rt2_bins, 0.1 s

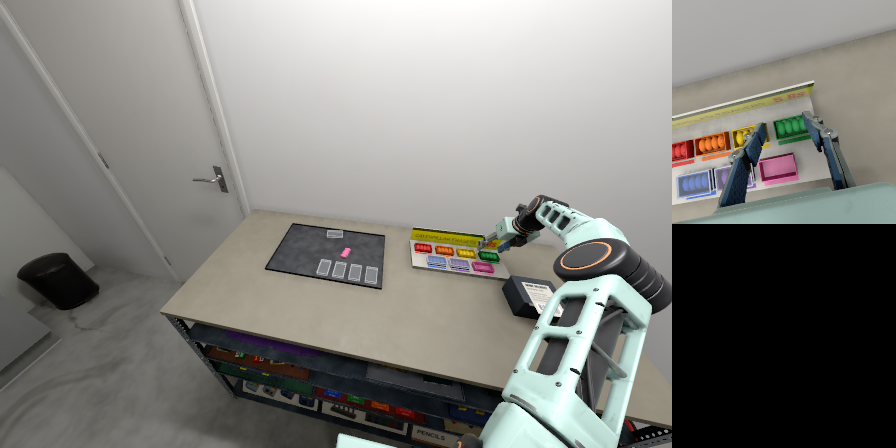R 749 -322 74, 43 2 -90, 2 -100 -1, 65. Base. Camera 6 151 666, 79 15 -60, 19 -98 0

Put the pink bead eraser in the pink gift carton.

0 126 145 130 128 129 138 129 128 128 128
